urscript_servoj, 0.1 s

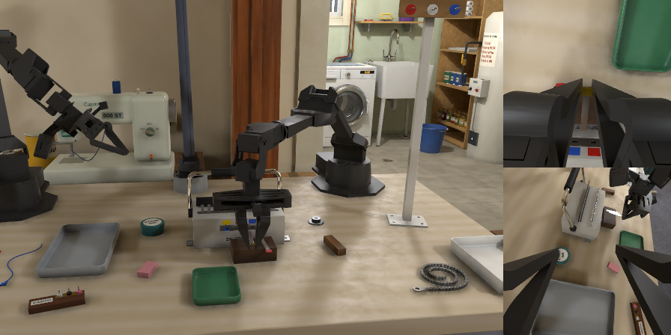R joints 32 -9 116 48 51 83, 331 -165 211, 8 73 -68, 95 14 27, 66. L joints 42 53 38 -2 87 -142, 495 83 54, 5 0 -100, -8 -100 -1, 11. Camera 1313 -89 470, -94 19 -30, 20 98 1
servoj([0.5516, -0.1637, 2.0218, 0.8383, 0.8918, 1.4498]) # right
rq_move(0) # right
servoj([0.7379, 0.9232, 0.6612, -0.0332, 1.5237, -2.4796]) # left
rq_move(213) # left

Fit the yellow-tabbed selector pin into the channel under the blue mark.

servoj([0.7251, 0.8716, 0.7799, -0.0355, 1.4593, -2.4715]) # left
rq_move(252) # left
